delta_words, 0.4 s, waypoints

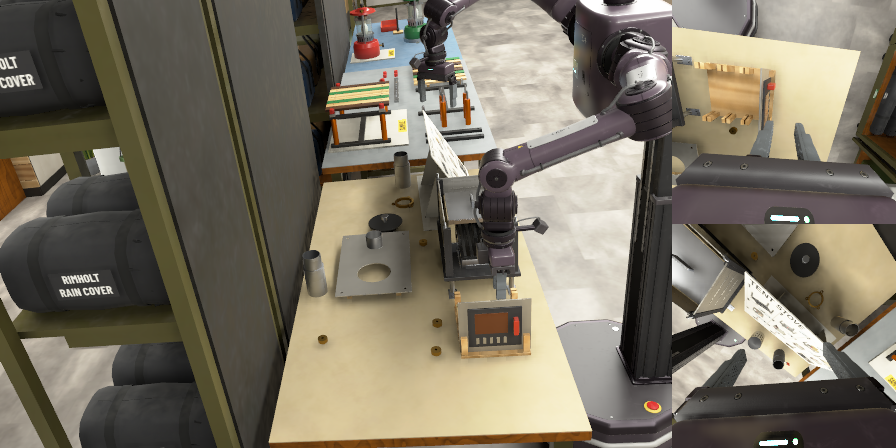R 233 671 1945, 0 100 0, -69 0 72, 110. L 246 837 1143, 0 100 0, -5 0 -100, 30. Base. Camera 1061, -7 48 87, 99 14 0

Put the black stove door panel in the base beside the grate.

R right 0 L down 58 away 45 B500500500
